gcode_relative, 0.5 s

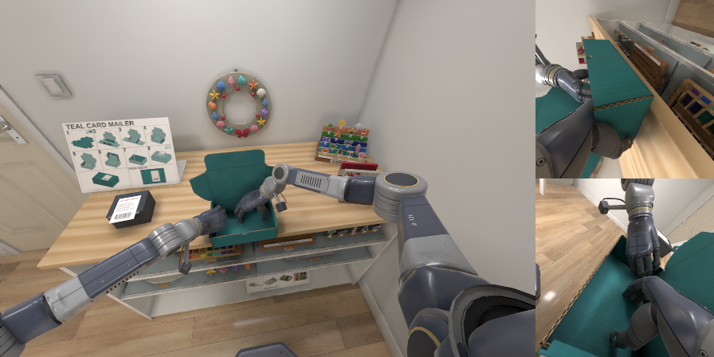R 546 -19 838, 2 2 -100, 4 100 2, 66, tips 14 6 124, 21 87 125, 3 88 125, -13 88 121, -27 90 109. L 561 124 843, 76 14 -63, -12 99 7, 11, tips 14 -35 124, 21 -63 125, 4 -59 124, -12 -60 121, -27 -60 109. Base. Camera 112 -11 1431, 74 -12 -67, -15 -99 0

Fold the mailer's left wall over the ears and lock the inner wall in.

T1 G91 G1 X0.0 Y0.0 Z0.0 A0.0 B0.0 C0.0 S51.0
T1 M100 (thumb) 1.3 0.3 -0.1
T2 G91 G1 X1.8 Y0.2 Z-2.7 A0.3 B-3.6 C0.3 S10.2
T2 M100 (thumb) 0.8 1.8 0.1
T2 M100 (middle) 0.0 -1.2 0.8
T2 M100 (ring) 0.0 -1.9 0.8
